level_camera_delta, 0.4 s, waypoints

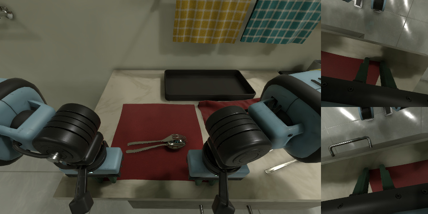R 116 390 120, 1 100 0, -100 1 1, 25. L -142 390 125, 0 100 0, -100 0 0, 25. Base. Head 0 45. Camera 1203, 0 71 71, 100 0 0

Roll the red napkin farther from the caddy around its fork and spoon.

R500502500500500500496 L500503500500500500497 B500500500
